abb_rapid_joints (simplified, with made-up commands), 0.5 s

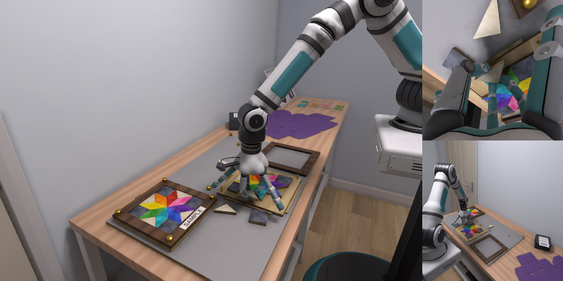R joints -35 38 103 0 39 130, 497 309 54, 0 0 -100, -7 -100 0, 28, tips 0 -21 147, 110 -36 132, 13 18 147, -13 18 147, -110 -35 132. Torso joints 693. Base. Camera 296 937 520, 43 -81 -40, -89 -46 -3
MoveAbsJ [-35.3,38.0,102.8,-0.1,39.3,129.6], v10, fine, tool0;
g_MoveTo 27.8;
Set_thumb [0.0,-21.4,146.7];
Set_index [110.1,-35.5,131.9];
Set_middle [13.1,17.9,146.6];
Set_ring [-13.1,17.7,146.7];
Set_little [-109.7,-35.5,132.2];
Set_torso [693.5];
Set_base [0.0,0.0,0.0];

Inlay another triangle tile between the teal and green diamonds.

MoveAbsJ [-35.2,39.6,102.6,-0.1,37.8,129.4], v30, fine, tool0;
g_MoveTo 25.2;
Set_thumb [0.0,-20.0,146.0];
Set_index [109.8,-35.4,132.1];
Set_middle [12.3,16.9,146.0];
Set_ring [-12.3,16.6,146.7];
Set_little [-110.1,-35.6,131.9];
